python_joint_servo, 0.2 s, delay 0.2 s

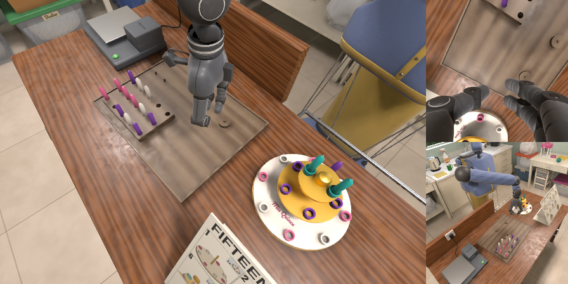R joints 122 26 -120 106 -68 23 -51, 740 -101 184, -2 -1 -100, -78 -63 2, 23, tips 0 -24 177, 15 22 178, -15 22 178. Torso joints 574. Camera 898 178 594, -26 -43 -86, -85 52 0
arm.servo_j([2.123, 0.447, -2.103, 1.855, -1.185, 0.406, -0.896])
arm.gripper.move(0.023)
arm.move_thumb(0.000, -0.024, 0.177)
arm.move_index(0.015, 0.022, 0.178)
arm.move_middle(-0.015, 0.022, 0.178)
torso.move(0.574)

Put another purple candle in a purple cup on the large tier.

arm.servo_j([2.080, 0.509, -2.171, 1.740, -1.179, 0.377, -0.924])
arm.gripper.move(0.024)
torso.move(0.576)
